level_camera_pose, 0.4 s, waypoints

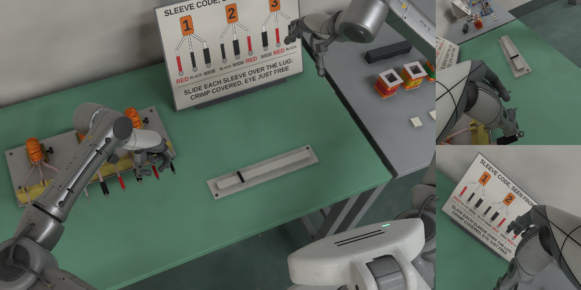R 263 905 823, 0 100 0, -49 0 87, 104, tips 9 -10 133, 25 112 135, 7 113 135, -11 113 131. L -94 1124 610, 9 97 -25, -90 -3 -43, 6, tips 17 -35 122, 18 -67 123, 7 -47 80, -11 -43 71. Base. Camera 1211, 5 85 53, 100 -6 0
R566726456500600500451500587104t500500500i500500500m500500500r500500500 L477781403509597475410497457006t500500500i500500500m500500500r500500500 B500500500

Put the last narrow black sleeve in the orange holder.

L515786412510597477410499457004t500500501i500501500m500500501r500499500
